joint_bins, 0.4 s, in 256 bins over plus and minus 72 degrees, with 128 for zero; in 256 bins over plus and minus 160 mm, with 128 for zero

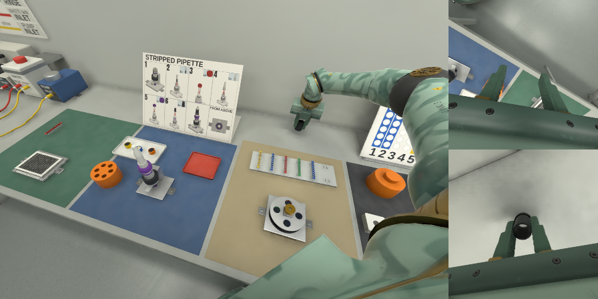R joints 92 62 -112 56 -102 70 -154, 516 -598 44, 9 -12 -99, -78 -63 0, 24. L joints 92 55 -69 99 140 -136 -111, 493 315 249, -1 0 -100, 42 91 0, 52. Torso joints 314. Base. Head -28 48. Camera 146 -37 546, 59 -31 -74, -47 -88 0

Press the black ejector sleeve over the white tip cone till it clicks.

158 136 119 142 117 151 118 0 128 128 128 128 128 128 128 121 128 128 128 128 128 128
